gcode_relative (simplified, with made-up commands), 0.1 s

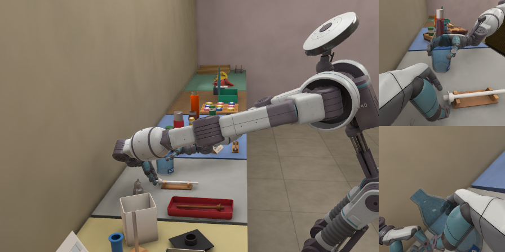R 863 243 99, 20 95 -23, 98 -20 1, 74, tips 25 11 153, 32 105 154, 7 107 155. L 811 387 41, -47 -16 -87, -52 84 13, 30, tips 21 -23 153, 22 -93 155, 9 -54 93. Base. Camera -213 1682 848, 50 -81 -31, -85 -52 -3

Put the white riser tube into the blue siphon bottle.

T1 G91 G1 X0.0 Y0.0 Z0.0 A0.0 B0.0 C0.0 S59.6
T2 G91 G1 X-0.8 Y-0.5 Z-2.0 A0.0 B0.0 C0.0 S23.9
T2 M100 (thumb) 0.0 -1.0 0.0
T2 M100 (index) 0.0 1.0 0.0
